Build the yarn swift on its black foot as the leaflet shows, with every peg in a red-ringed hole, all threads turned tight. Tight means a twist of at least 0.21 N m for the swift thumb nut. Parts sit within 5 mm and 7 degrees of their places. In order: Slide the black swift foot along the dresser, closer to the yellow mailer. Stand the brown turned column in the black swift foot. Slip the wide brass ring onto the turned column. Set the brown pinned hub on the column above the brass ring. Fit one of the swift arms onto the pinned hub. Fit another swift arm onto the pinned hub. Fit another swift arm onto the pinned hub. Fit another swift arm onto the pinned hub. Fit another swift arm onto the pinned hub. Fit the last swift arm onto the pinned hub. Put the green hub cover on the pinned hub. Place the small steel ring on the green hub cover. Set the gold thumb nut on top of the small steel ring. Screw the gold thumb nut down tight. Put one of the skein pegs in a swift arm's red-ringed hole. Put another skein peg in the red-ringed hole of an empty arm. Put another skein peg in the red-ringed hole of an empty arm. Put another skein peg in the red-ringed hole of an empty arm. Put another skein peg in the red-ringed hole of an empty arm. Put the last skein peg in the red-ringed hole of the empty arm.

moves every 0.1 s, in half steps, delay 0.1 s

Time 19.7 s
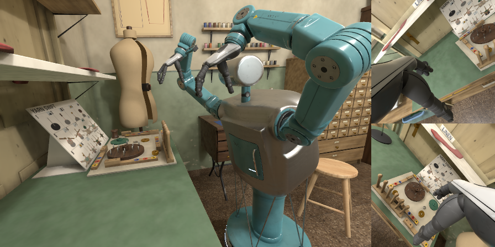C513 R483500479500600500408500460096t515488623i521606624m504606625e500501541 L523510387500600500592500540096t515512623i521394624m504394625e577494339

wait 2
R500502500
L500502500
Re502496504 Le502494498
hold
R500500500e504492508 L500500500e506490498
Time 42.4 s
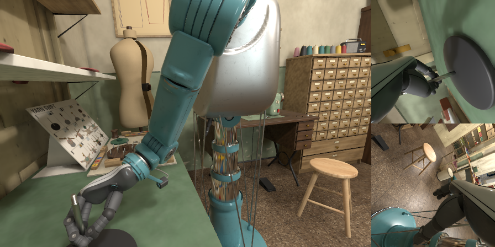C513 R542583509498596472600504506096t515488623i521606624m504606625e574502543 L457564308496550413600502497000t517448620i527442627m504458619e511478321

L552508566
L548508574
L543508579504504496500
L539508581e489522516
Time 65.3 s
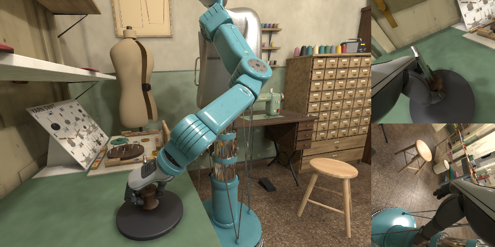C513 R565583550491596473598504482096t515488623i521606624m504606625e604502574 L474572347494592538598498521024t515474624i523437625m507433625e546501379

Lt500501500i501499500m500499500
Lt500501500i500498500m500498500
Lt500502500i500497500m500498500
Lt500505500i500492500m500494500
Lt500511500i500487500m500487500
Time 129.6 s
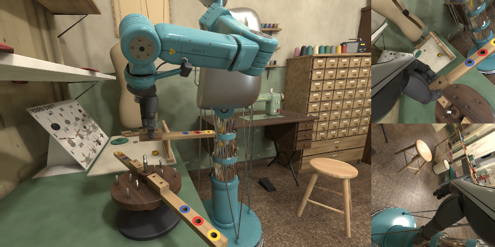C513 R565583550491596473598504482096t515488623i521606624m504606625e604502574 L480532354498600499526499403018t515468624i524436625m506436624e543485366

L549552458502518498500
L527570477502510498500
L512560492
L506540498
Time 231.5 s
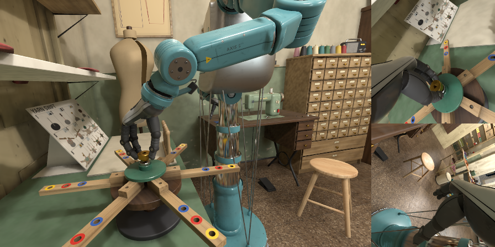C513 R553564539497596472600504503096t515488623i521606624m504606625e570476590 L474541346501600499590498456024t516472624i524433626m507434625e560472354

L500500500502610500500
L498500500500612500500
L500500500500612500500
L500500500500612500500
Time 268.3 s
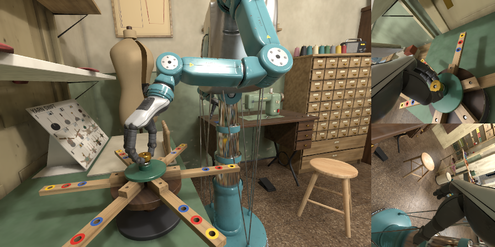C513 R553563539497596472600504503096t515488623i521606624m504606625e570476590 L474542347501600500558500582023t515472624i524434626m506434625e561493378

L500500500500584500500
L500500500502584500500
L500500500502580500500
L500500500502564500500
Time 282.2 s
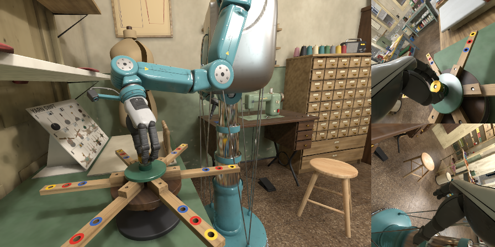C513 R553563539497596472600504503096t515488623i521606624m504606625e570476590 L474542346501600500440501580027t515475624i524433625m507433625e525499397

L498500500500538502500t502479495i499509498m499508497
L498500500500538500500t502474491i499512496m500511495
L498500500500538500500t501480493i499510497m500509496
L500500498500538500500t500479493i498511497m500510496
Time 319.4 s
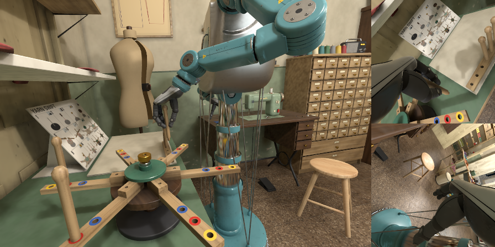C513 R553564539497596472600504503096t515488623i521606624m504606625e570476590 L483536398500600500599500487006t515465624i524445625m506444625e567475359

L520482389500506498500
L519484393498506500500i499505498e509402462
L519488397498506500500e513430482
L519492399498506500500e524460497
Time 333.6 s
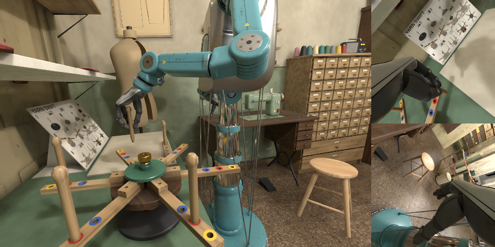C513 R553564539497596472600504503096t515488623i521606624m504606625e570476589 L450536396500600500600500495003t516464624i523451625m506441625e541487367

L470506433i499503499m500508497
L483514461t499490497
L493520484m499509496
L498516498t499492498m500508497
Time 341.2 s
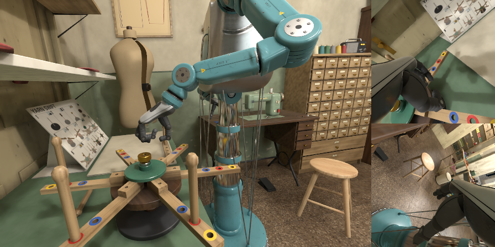C513 R553563539497596472600504503096t515488623i521606624m504606625e570476589 L474547379499600508598500519015t517475606i518434608m506457574e568481366

Lt500498500i500499500m500500501 B503521478
Lm500500501 B506536461
B508546450
B508550447
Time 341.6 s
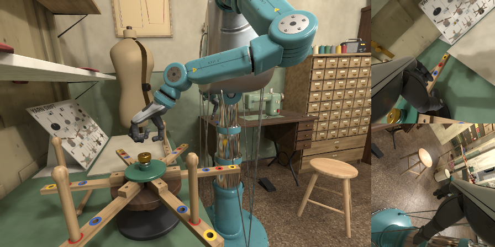C513 R556564531495596472600504497096t515488623i521606624m504606625e576476580 L467547377499600508599500513012t517473606i518434607m506457574e560481357

B507546451
B506535462
B504520478
hold
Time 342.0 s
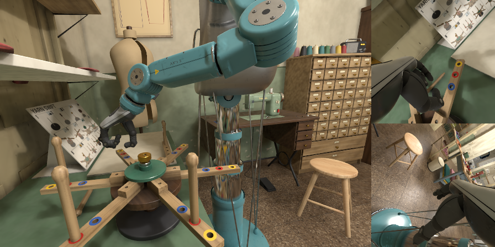C513 R560563509491596473598504482096t515488623i521606624m504606625e587476556 L449547369501600509600500498013t517472606i517433608m506457574e538481337

hold
hold
hold
hold
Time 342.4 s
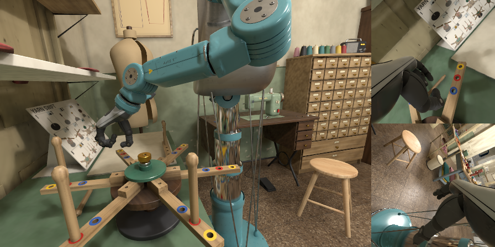C513 R560564509491596473598504481096t515488623i521606624m504606625e587476554 L448547370500600508600500497013t517472606i517433608m506457574e536481336

hold
hold
hold
hold
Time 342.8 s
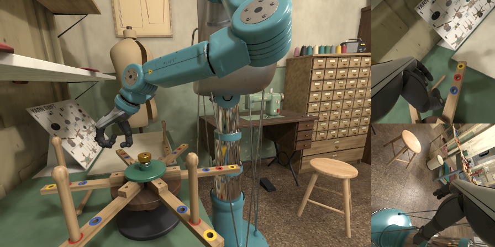C513 R560564508491596473598504481096t515488623i521606624m504606625e587476554 L448547370500600508600500497013t517472606i517433608m506457574e536481336

hold
L494504498502498500500
L486510494502496500500
L470520489504492500500
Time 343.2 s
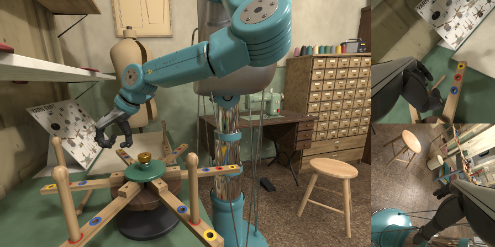C513 R560563508491596473598504481096t515488623i521606624m504606625e587476554 L447548369500600509600500498013t517472606i517433608m506457574e535482336

L455530483506488498500
L441542478510484498500
L431548474512482500500
L425552472512480500500
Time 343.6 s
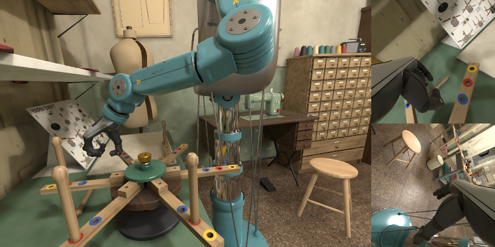C513 R560563508491596473598504481096t515488623i521606624m504606625e587476554 L436555366501599515600498507013t517472606i517433608m506457574e525486341

L427552472510480500500
L445556478508486502500
L468558487506490502500
L486546494
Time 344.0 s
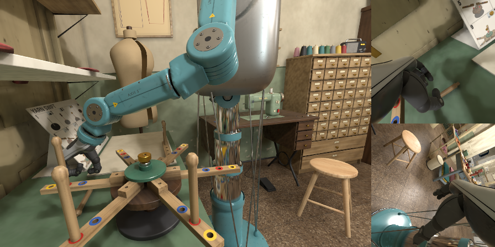C513 R560563508491596473598504481096t515488623i521606624m504606625e587476554 L424565361499598522598497518013t517472606i517433608m506457574e515489346

L496530498
L500514498
L502506500
hold
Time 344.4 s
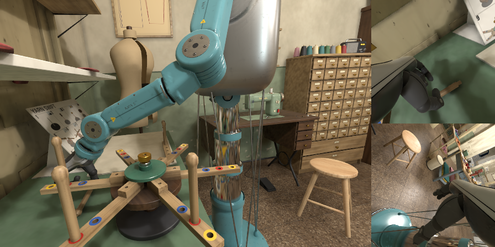C513 R560563508491596473598504481096t515488623i521606624m504606625e587476554 L422572360498597523598497520013t517472606i517433608m506457574e510491349

hold
hold
L502512502
L502526504500502500500
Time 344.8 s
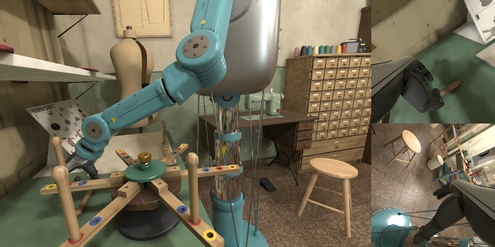C513 R560563508491596473598504481096t515488623i521606624m504606625e587476554 L422572360498597523598497520013t517472606i517433608m506457574e510491350

L502540506
L502548504
L502544502
L500528500
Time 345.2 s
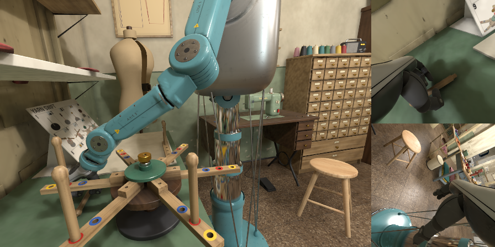C513 R560564508491596473598504481096t515488623i521606624m504606625e587476554 L423581361498597523598497520013t517472606i517433608m506457574e507492353

L500514500
hold
hold
hold
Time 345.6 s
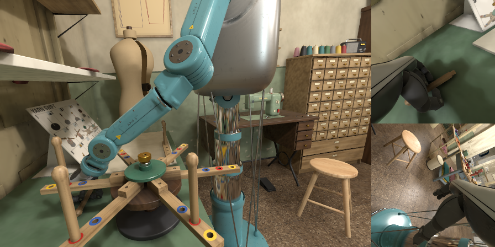C513 R560563508491596473598504481096t515488623i521606624m504606625e587476554 L423584361498597523598497520013t517472606i517433608m506457574e504492355

hold
L500502500
hold
L500504500
Lt500495500i500505500
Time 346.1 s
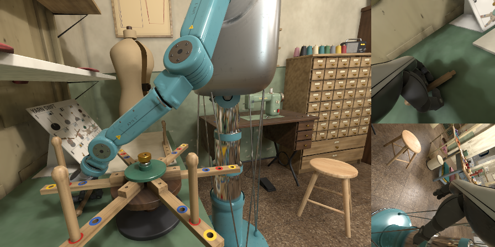C513 R560563508491596473598504481096t515488623i521606624m504606625e587476554 L423584361498597523598497520013t517472606i517433608m506457574e503492355

hold
Li501505500
Li501505500
Lt500503500i500505500
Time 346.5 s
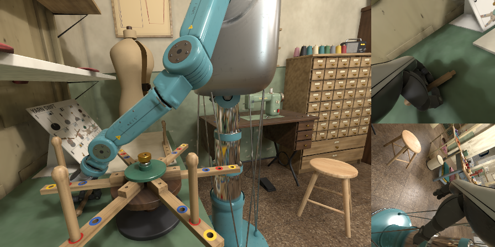C513 R560564508491596473598504481096t515488623i521606624m504606625e587476554 L423584361498597523598498520006t517468607i518438608m506457574e503492355

Li500505500
Li500505500
Lt501500500i500501500
L502500500t501497499i501502499m500500499
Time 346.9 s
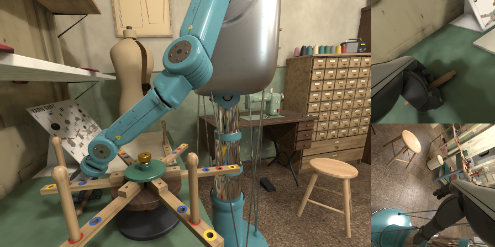C513 R560564508491596473598504481096t515488623i521606624m504606625e587476554 L422584361498597523598498520006t517471607i518443608m506457574e503492355

Lt501495498i501502498m500500497
L500502500
Lt500497499i500503499m500500497
Lt500499500i500502500m500500497
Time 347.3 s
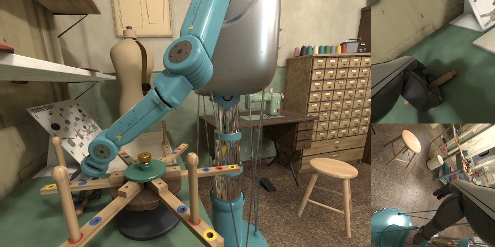C513 R560563508491596473598504481096t515488623i521606624m504606625e587476554 L423584361498597523598497520003t518468606i519443607m506457572e503492355

L500500500m500500497
hold
L500500500i500503499
L500492500m500499499
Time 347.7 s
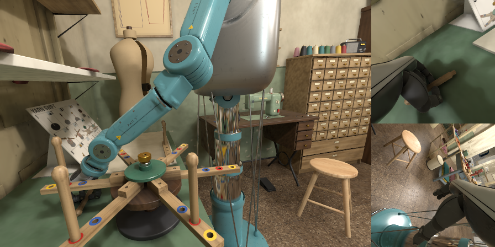C513 R560564508491596473598504481096t515488623i521606624m504606625e587476554 L423584361498597523598498520003t518468606i519443608m506457568e503492355

L500480500t499499499
L500468502498502500500t499500499
L502460504496504498500
L506462508488506496500
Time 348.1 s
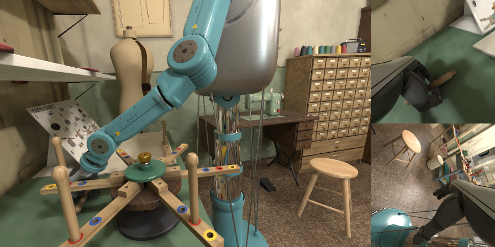C513 R560563508491596473598504481096t515488623i521606624m504606625e587476554 L423580362498598522598497519004t517468606i518443608m506456567e508492352

L508464512478510497500t500499500m500500501
L513460518468516497500
L515454522460522495500
L517450523454524495500
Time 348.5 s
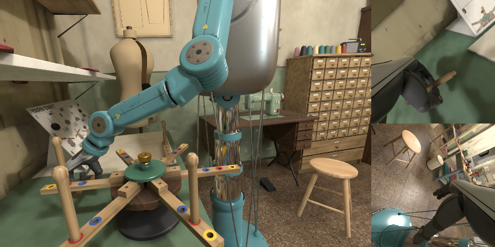C513 R560563508491596473598504481096t515488623i521606624m504606625e587476554 L425571364502600503599498510004t517468607i518443608m506456568e514493352

L521448527452524498500
L523448527450524502500i501504498
L523448527450526504500m500500499
L523448525450526506500t500498499
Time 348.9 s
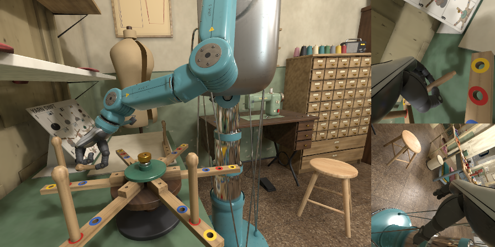C513 R560563508491596473598504481096t515488623i521606624m504606625e587476554 L429561367501596472600498495004t517468607i518443608m506456568e518494353

L521448525452524508500i501504497m500500498
L523450525452524510500m500500498
L525452525452524512500
L525454525452524514500i500504498m500500499
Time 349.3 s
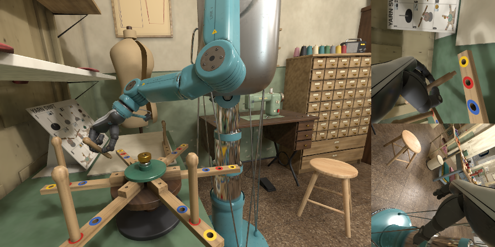C513 R560563508491596473598504481096t515488623i521606624m504606625e587476554 L433549372488580442597499478003t517468607i519443608m506456566e522495354

L527458525452526516500
L529468525453526518500e516498495
L531476525455524519500e516498495
L531486523463520519500
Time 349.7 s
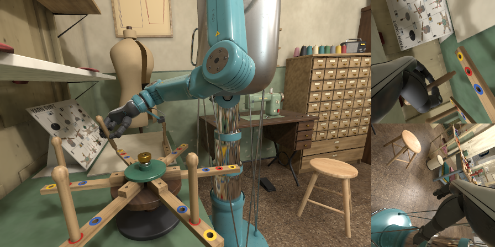C513 R560563508491596473598504481096t515488623i521606624m504606625e587476554 L438540376467554422592499460003t517468607i518443608m506456565e526495353

L527496523469518517500
L523506517476514513500t500499499i501503499
L516512513484510511500t500500499m500500501
L508520508490506506500m500500502
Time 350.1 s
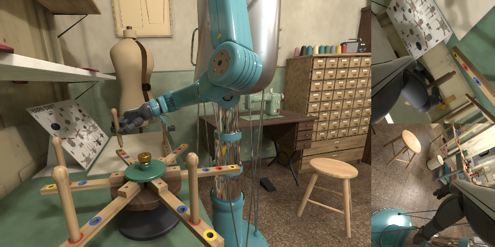C513 R560563508491596473598504481096t515488623i521606624m504606625e587476554 L444537381451530418586499449003t517468607i518443608m506456565e529495354

L502522502
L500516500m500500502
hold
hold
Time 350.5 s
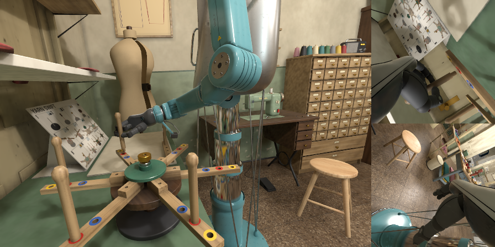C513 R560563508491596473598504481096t515488623i521606624m504606625e587476554 L444541382448524418584499446004t517468607i519443608m506456567e529496355

hold
L500500500504500498500
L500500498508500496500
L500500498508500496500
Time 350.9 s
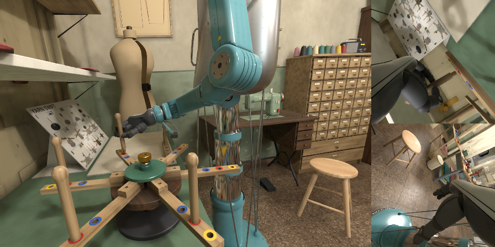C513 R560563508491596473598504481096t515488623i521606624m504606625e587476554 L445541382448527419584499446004t517468607i519443608m506456568e529496355

L500498498506500496500
L500498498504500498500
L500500498502500498500
hold
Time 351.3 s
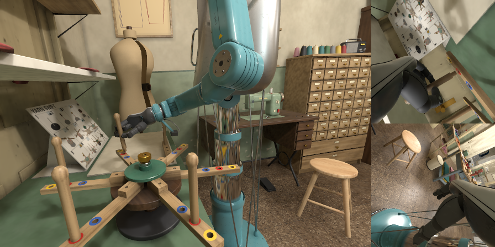C513 R560563508491596473598504481096t515488623i521606624m504606625e587476554 L445541381449531420584500446004t517468607i519443608m506456568e530495354

hold
hold
L500502500
L500504502
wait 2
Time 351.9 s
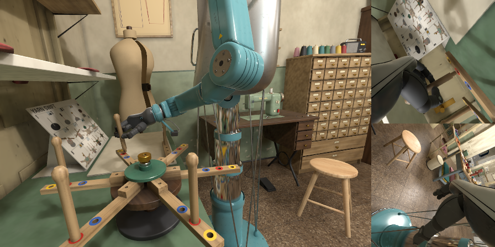C513 R560563508491596473598504481096t515488623i521606624m504606625e587476554 L445542381449531420584499446004t517468607i519443608m506456568e530495354

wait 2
L500502500
L500504500
hold
L500504500
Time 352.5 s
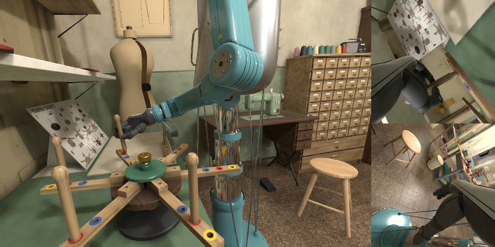C513 R560563508491596473598504481096t515488623i521606624m504606625e587476554 L445542381449531420584499446004t517468607i519443608m506456568e530495354

L500504500
L500504500
L500504500
L500504500
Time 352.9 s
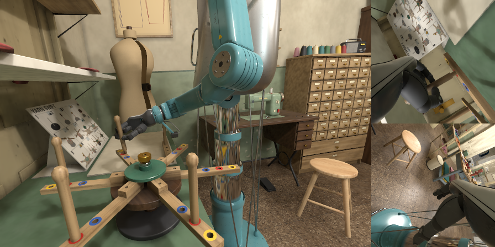C513 R560563508491596473598504481096t515488623i521606624m504606625e587476554 L445543381449531420584499446004t517468607i519443608m506456568e529496354

L500506500
L500506500
L500498500
hold
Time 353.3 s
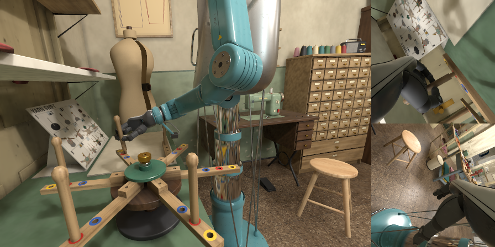C513 R560564508491596473598504481096t515488623i521606624m504606625e587476554 L445543382449532420584499446004t517468606i519443608m506456568e529496355

hold
hold
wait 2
L500496500
L500492500
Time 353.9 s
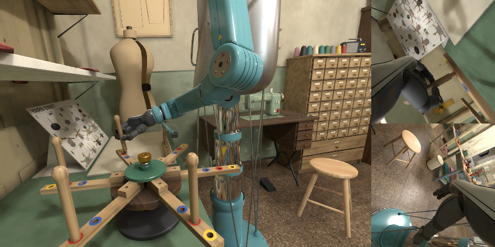C513 R560563508491596473598504481096t515488623i521606624m504606625e587476554 L445543381449531420584499446004t517468606i519444608m506456568e529496354

L500490500
L500490500
hold
hold
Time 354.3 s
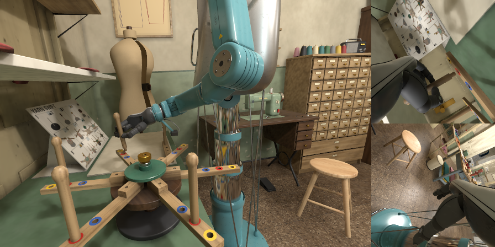C513 R560563508491596473598504481096t515488623i521606624m504606625e587476554 L445541381449531420584499446004t517468606i519444608m506456568e530495354

L500498500
hold
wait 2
L500502500
L500506500502500500500
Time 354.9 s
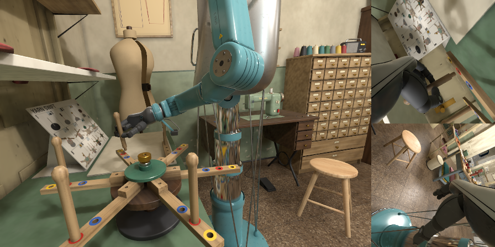C513 R560563508491596473598504481096t515488623i521606624m504606625e587476554 L445541381449531420584499446004t517468606i519444608m506456568e530495354

L498506500
L498506500
hold
hold
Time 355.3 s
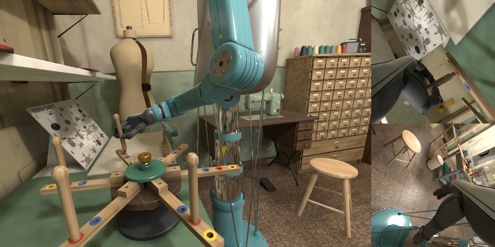C513 R560563508491596473598504481096t515488623i521606624m504606625e587476554 L444542381449532420584499446004t517468606i519444608m506456568e530495354

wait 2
L500502500
hold
L500502500
L500504500
L500504500
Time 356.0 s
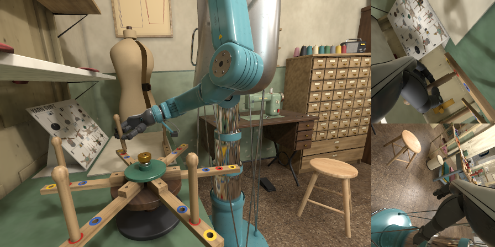C513 R560563508491596473598504481096t515488623i521606624m504606625e587476554 L444542381449532420584499446004t517468606i519444608m506456568e530495354

L500504500
L500504500
L500504500
L500504500
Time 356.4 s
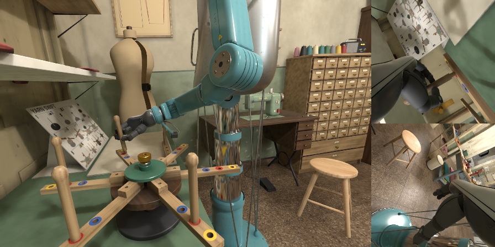C513 R560563508491596473598504481096t515488623i521606624m504606625e587476554 L444543381449532420584500446004t517468606i519444608m506456568e529496355

L500506500
L500506500
L500498500
L500496500
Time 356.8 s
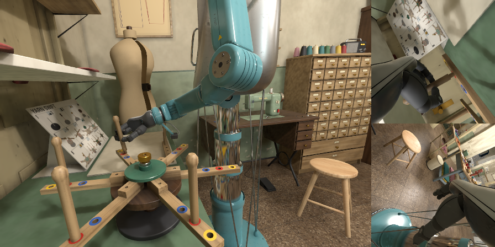C513 R560564508491596473598504481096t515488623i521606624m504606625e587476554 L444544381449532420584500446004t517468606i519444608m506456568e529496355

hold
hold
hold
hold
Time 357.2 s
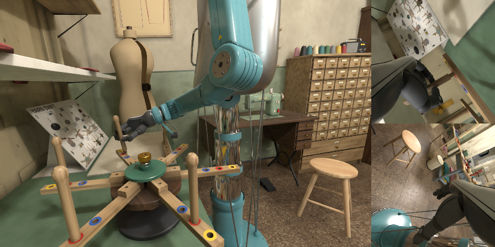C513 R560563508491596473598504481096t515488623i521606624m504606625e587476554 L444544381449532420584500446004t517468607i519444608m506456568e529496355

L500494500
L500490500
L500488500
L500490500
L500494500
